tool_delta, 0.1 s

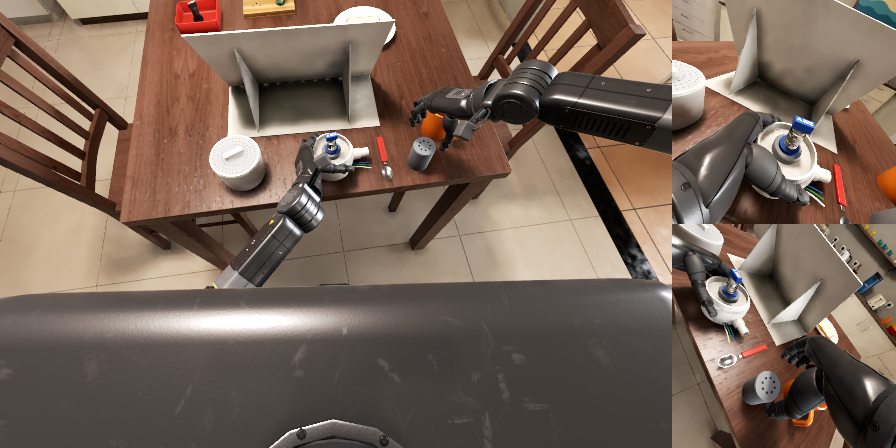R 211 537 432, -1 100 4, -64 -4 76, 73, tips 15 3 125, 22 90 125, 4 91 126, -13 90 122, -27 88 109. L -7 605 423, 64 53 56, 66 -1 -75, 96, tips 17 12 123, 23 -109 123, 6 -107 125, -12 -104 121, -28 -101 104. Base. Camera 656, 0 93 37, 100 0 0

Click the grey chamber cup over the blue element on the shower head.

R500500521504503497501t500500500i500500500m500500500r500500500l499504498 L497500502501500501494t493491501i499513504m501505501r500506501l501501501 B500500500
